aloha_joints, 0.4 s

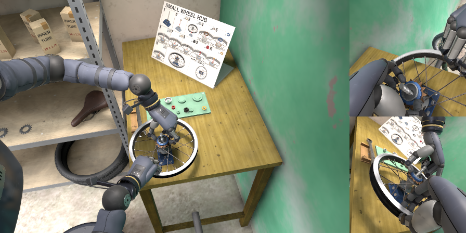R joints 26 12 -69 99 12 -42 20, 405 164 81, 18 29 -94, 50 79 34, 9, tips 15 34 124, 21 58 126, 4 58 125, -13 58 121, -28 54 109. L joints 19 55 -33 99 77 -54 -15, 480 264 96, -14 -15 -98, -79 62 2, 26, tips 29 -19 108, 17 -75 108, 6 -45 63, -10 -43 56, -22 -41 51. Torso joints 777. Base. Camera 475 -288 897, 6 63 -77, 98 -17 -6
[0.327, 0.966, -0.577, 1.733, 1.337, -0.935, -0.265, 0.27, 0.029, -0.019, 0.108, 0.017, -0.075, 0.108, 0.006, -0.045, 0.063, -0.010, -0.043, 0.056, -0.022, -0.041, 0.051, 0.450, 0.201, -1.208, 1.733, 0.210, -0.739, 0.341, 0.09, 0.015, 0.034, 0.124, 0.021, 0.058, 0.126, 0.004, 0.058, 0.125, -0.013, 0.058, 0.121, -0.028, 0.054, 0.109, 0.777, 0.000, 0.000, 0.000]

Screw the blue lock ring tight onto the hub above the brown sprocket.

[0.327, 0.968, -0.576, 1.732, 1.343, -0.935, -0.274, 0.34, 0.019, -0.015, 0.107, 0.016, -0.078, 0.108, 0.006, -0.044, 0.071, -0.010, -0.041, 0.062, -0.021, -0.039, 0.058, 0.449, 0.201, -1.210, 1.734, 0.210, -0.739, 0.340, 0.00, 0.012, 0.053, 0.117, 0.021, 0.043, 0.120, 0.004, 0.053, 0.123, -0.013, 0.057, 0.121, -0.028, 0.054, 0.109, 0.777, 0.000, 0.000, 0.000]
